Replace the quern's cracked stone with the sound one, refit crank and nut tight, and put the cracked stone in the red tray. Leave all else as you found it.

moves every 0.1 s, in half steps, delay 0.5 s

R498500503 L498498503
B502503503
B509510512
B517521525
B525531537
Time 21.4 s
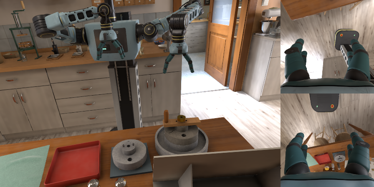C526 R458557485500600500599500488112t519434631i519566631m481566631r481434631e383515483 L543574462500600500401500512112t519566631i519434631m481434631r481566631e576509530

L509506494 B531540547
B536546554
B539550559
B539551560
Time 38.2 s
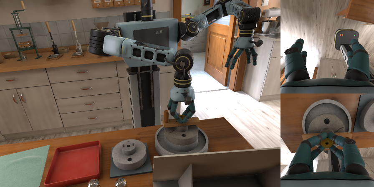C526 R534598393500600500400500493000t519493630i519508630m481512631r481486631e463529420 L622574466500600500404500473112t519566631i519434631m481434631r481566631e626509542

R496498502500350500500e500506500
R496498502500350500500
R494498501500350500500e500504500
R494498501500350500500
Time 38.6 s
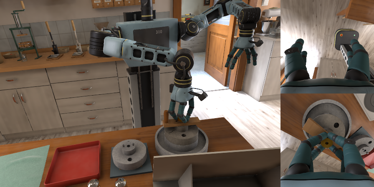C526 R534598393500600500436500423000t519494630i519508630m481512630r481486631e463530420 L622574466500600500404500473112t519566631i519434631m481434631r481566631e626509542

R494498501500350500500
R493498500500350500500e498508499
R494498499499350502500
R494498499499350502500
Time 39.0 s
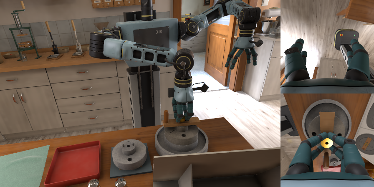C526 R534598393500600500530500405000t519494630i519507630m481511630r481486630e463532420 L622574466500600500404500473112t519566631i519434631m481434631r481566631e626509542

R494498499499350502500e504502500
R495498497500350500500
R495498497500350500500
R495498497500350500500e503506499
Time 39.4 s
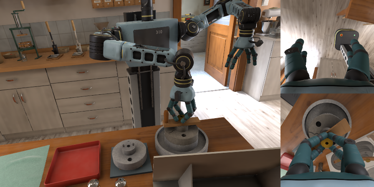C526 R534598394500600500588500453000t519494630i519507630m481511630r481486630e462533420 L622574466500600500404500473112t519566631i519434631m481434631r481566631e626509542

R497498498499350502500
R497498498499350502500
R497498498498350499500e503502499
R497498498500352500500
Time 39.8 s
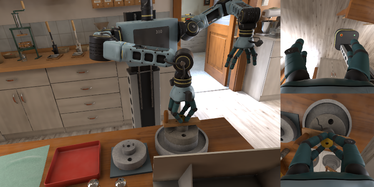C526 R534598394500600500587500549000t519494630i519507630m481512630r481487630e462534420 L622574466500600500404500473112t519566631i519434631m481434631r481566631e626509542

R498498499500352500500
R498498499500350500500e504502500
R498498499498358499500
R497498501498398499500
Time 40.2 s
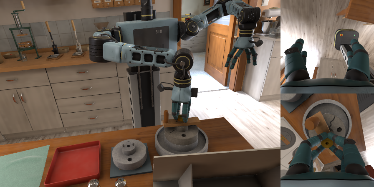C526 R533598394500600500528500596000t519494630i519507630m481512630r481487630e462535420 L622574466500600500404500473112t519566631i519434631m481434631r481566631e626509542

hold
hold
R499498502500496500500t499503499i500493497m500492497r500508497
hold
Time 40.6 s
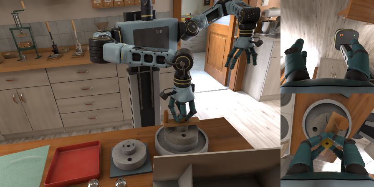C526 R533598393500600501444499583000t519494630i519507630m481512630r481487630e462535420 L622574466500600500404500473112t519566631i519434631m481434631r481566631e626509542

hold
hold
hold
R499496502m500492497
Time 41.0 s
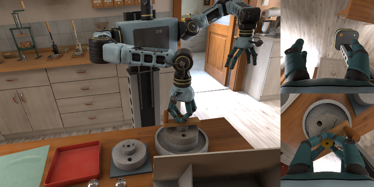C526 R533598393500600500413500550000t519494630i519507630m481512630r481487630e462535420 L622574466500600500404500473112t519566631i519434631m481434631r481566631e626509542

R499494502t499499499i500498498m500496498r500505498
R499490502t499492501i500506500m500502500r500499500
R499488502498508499500t499488501i500511500m500506500r500495500
R499486502498548499500t500488501i500511501m500506500r500495501
R497488501500596500500t500492501i500509501m500505500r500495501e501488503
R497492501500632500500t500497500i500504500m500503500r500498500 Le501508498
R497494501500646500500t500500501i500501500m500501500r500499500
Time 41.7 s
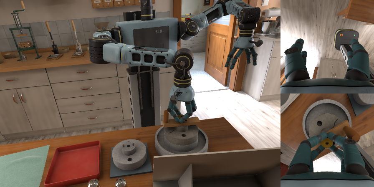C526 R533598393500600500413500550000t519493630i519508630m481513631r481486630e462535420 L622574466500600500404500473112t519566631i519434631m481434631r481566631e626509542

R499494502500650500500t500501500i500499500
R496498502501650498500
R496498502501650498500
R496500502501650498500e503498499
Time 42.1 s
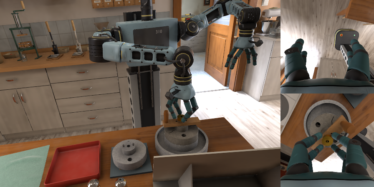C526 R534596393500600500435500576023t519480631i519519631m481519631r481481631e462534420 L622574466500600500404500473112t519566631i519434631m481434631r481566631e626509542

R497500501500650500500
R499500502500650500500
R499498502500650500500e506494501
R499498502501650498500
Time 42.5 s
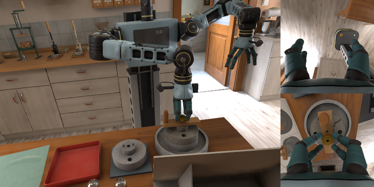C526 R534595393500600500517500599022t519481631i519519631m481520631r481481631e462533420 L622574466500600500404500473112t519566631i519434631m481434631r481566631e626509542

R497498501500648500500e503490502
R497498501498648499500
R496498502498650499500
R496500502499650497500e503494499
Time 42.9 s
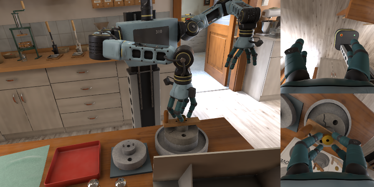C526 R534596393500600500592500539022t519481631i519519631m481520631r481481631e462532420 L622574466500600500404500473112t519566631i519434631m481434631r481566631e626509542

R496500502501650498500
R497500501501650498500e503488502
R499498502500650500500
R497498501500650500500
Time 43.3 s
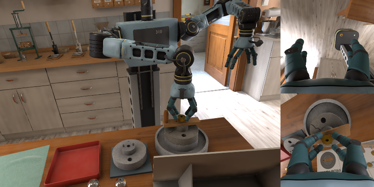C526 R534595393500600499589500454022t519481631i519519631m481520631r481481631e462531420 L622574466500600500404500473112t519566631i519434631m481434631r481566631e626509542

R496498502500650500500e503490502
R496498502498650499500
R497502501498650499500
R499504502498650499500e503492502
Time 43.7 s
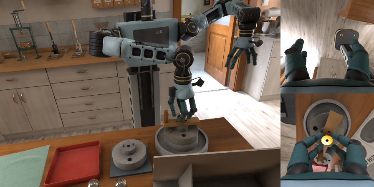C526 R534596393500600500531500405022t519481631i519519631m481520631r481481631e462530420 L622574466500600500404500473112t519566631i519434631m481434631r481566631e626509542

R499510502500650500500
R497514501500642500500
R497512501500600500500
R497506501498552499500
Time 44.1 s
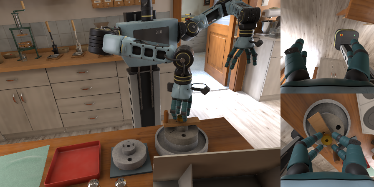C526 R534596393500600500437500422022t519481631i519519631m481520631r481481631e463528420 L622574466500600500404500473112t519566631i519434631m481434631r481566631e626509542

hold
hold
hold
hold
